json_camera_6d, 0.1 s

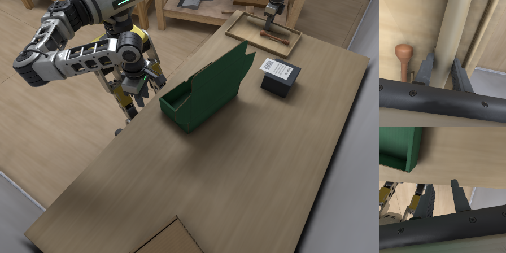R -152 -89 814, 0 54 84, -28 81 -52, 30. L 391 -503 1238, 0 54 84, 55 -70 45, 31. Base. Camera 1696, 0 -54 -84
{"right": {"position": [-0.152, -0.089, 0.814], "rotation": [0.960, 0.233, -0.153, -0.279, 0.808, -0.519], "gripper": 0.030}, "left": {"position": [0.391, -0.503, 1.238], "rotation": [-0.835, -0.463, 0.297, 0.550, -0.703, 0.451], "gripper": 0.031}, "base": [0.000, 0.000, 0.000]}

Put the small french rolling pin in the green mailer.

{"right": {"position": [-0.152, -0.089, 0.814], "rotation": [0.960, 0.233, -0.153, -0.279, 0.808, -0.519], "gripper": 0.030}, "left": {"position": [0.392, -0.509, 1.230], "rotation": [-0.835, -0.463, 0.296, 0.550, -0.704, 0.450], "gripper": 0.000}, "base": [0.000, 0.000, 0.000]}
